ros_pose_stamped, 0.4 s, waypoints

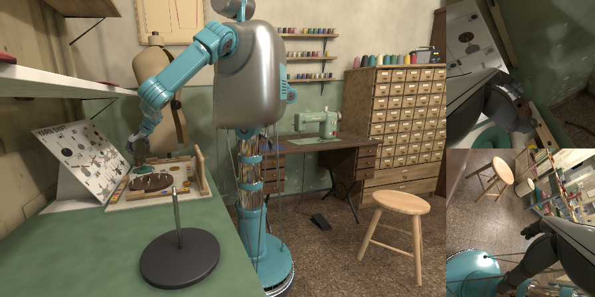R 2 -254 0, 3 28 -96, -100 -4 -4, 96, tips 15 -12 123, 21 106 124, 4 106 125. L 517 227 84, 22 -35 -91, -81 -59 3, 57, tips 15 -11 124, 24 -82 126, 7 -83 126. Base. Camera -330 989 329, 42 -87 -24, -90 -42 -5
right_pose: {position: {x: 0.0016, y: -0.2544, z: 0.0001}, orientation: {x: -0.715, y: 0.685, z: 0.089, w: 0.112}}
right_gripper: {position: 0.0960}
right_thumb: {thumb_x: 0.0151, thumb_y: -0.0120, thumb_z: 0.1231}
right_index: {index_x: 0.0212, index_y: 0.1056, index_z: 0.1243}
right_middle: {middle_x: 0.0040, middle_y: 0.1063, middle_z: 0.1253}
left_pose: {position: {x: 0.5171, y: 0.2267, z: 0.0837}, orientation: {x: 0.872, y: -0.441, z: 0.182, w: 0.109}}
left_gripper: {position: 0.0567}
left_thumb: {thumb_x: 0.0152, thumb_y: -0.0109, thumb_z: 0.1241}
left_index: {index_x: 0.0238, index_y: -0.0824, index_z: 0.1257}
left_middle: {middle_x: 0.0068, middle_y: -0.0827, middle_z: 0.1256}
base: {forward: 0.0000, left: 0.0000, turn_left: 0.000}

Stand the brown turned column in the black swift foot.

right_pose: {position: {x: 0.0015, y: -0.2539, z: 0.0003}, orientation: {x: -0.715, y: 0.685, z: 0.089, w: 0.112}}
right_thumb: {thumb_x: 0.0150, thumb_y: -0.0120, thumb_z: 0.1231}
left_pose: {position: {x: 0.5264, y: 0.2451, z: 0.0908}, orientation: {x: 0.874, y: -0.436, z: 0.191, w: 0.098}}
left_gripper: {position: 0.0566}
left_index: {index_x: 0.0238, index_y: -0.0826, index_z: 0.1257}
left_middle: {middle_x: 0.0068, middle_y: -0.0828, middle_z: 0.1255}
base: {forward: 0.0002, left: -0.0003, turn_left: 0.000}
